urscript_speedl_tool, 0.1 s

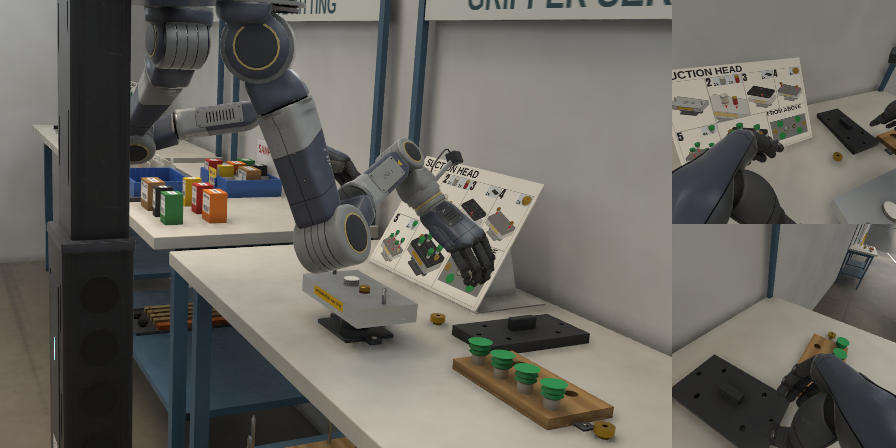R 272 374 1426, 33 90 28, 59 4 -81, 32, tips 15 25 124, 21 71 125, 4 72 126, -12 72 122, -28 74 109. L 25 299 1688, 22 80 -56, -93 0 -37, 96, tips 15 12 123, 21 -106 124, 4 -106 125, -13 -107 122, -28 -104 102. Base. Camera 514, 1 21 98, 100 -6 0

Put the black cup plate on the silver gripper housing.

speedl(in_tool([0.137, 0.054, 0.111, -0.17, -0.16, 0.28]), a=5) # right
rq_move(166) # right
set_thumb([0.000, 0.000, 0.000]) # right
set_index([0.000, 0.000, 0.000]) # right
set_middle([0.000, 0.000, 0.000]) # right
set_ring([0.000, 0.000, 0.000]) # right
set_little([0.000, 0.000, 0.000]) # right
speedl(in_tool([-0.003, 0.002, -0.003, 0.00, 0.00, 0.00]), a=5) # left
rq_move(0) # left
set_thumb([0.000, 0.000, 0.000]) # left
set_index([0.000, 0.000, 0.000]) # left
set_middle([0.000, 0.000, 0.000]) # left
set_ring([0.000, 0.000, 0.000]) # left
set_little([0.000, 0.000, 0.000]) # left
set_base([0.000, 0.000, 0.00])
